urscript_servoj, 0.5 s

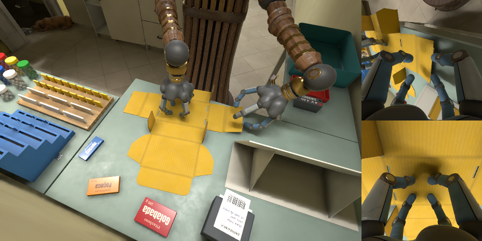R joints -15 11 -11 77 2 -87 -23, 566 -21 821, 0 0 -100, 66 75 0, 51, tips 0 -36 179, 35 -1 179, 0 35 179, -35 0 179. L joints -8 5 32 82 31 -98 -64, 544 255 857, 4 -59 -81, -75 52 -42, 68, tips 0 45 179, 42 0 179, 0 -42 179, -45 3 180. Torso joints 621. Base. Camera 1060 137 1463, -55 -16 -82, -28 96 1
servoj([-0.2590, 0.1850, -0.2003, 1.3392, 0.0392, -1.5193, -0.3990]) # right
rq_move(189) # right
set_thumb([0.000, -0.036, 0.179]) # right
set_index([0.035, -0.001, 0.179]) # right
set_middle([0.000, 0.035, 0.179]) # right
set_ring([-0.035, 0.000, 0.179]) # right
servoj([-0.1332, 0.0884, 0.5597, 1.4297, 0.5445, -1.7169, -1.1113]) # left
rq_move(167) # left
set_thumb([0.000, 0.045, 0.179]) # left
set_index([0.042, 0.000, 0.179]) # left
set_middle([0.000, -0.042, 0.179]) # left
set_ring([-0.045, 0.003, 0.180]) # left
set_torso([0.621])
set_base([0.000, 0.000, 0.0000])

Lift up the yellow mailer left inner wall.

servoj([-0.2573, 0.1784, -0.1993, 1.3244, 0.0424, -1.4873, -0.4035]) # right
rq_move(182) # right
set_thumb([0.000, -0.038, 0.180]) # right
set_index([0.039, 0.001, 0.181]) # right
set_middle([-0.001, 0.039, 0.180]) # right
set_ring([-0.040, 0.001, 0.181]) # right
servoj([-0.1446, 0.0815, 0.5535, 1.4919, 0.6551, -1.7895, -1.0492]) # left
rq_move(194) # left
set_thumb([0.000, 0.035, 0.176]) # left
set_index([0.030, 0.000, 0.174]) # left
set_middle([0.000, -0.030, 0.174]) # left
set_ring([-0.031, 0.000, 0.174]) # left
set_torso([0.620])
set_base([0.000, 0.000, -0.0005])
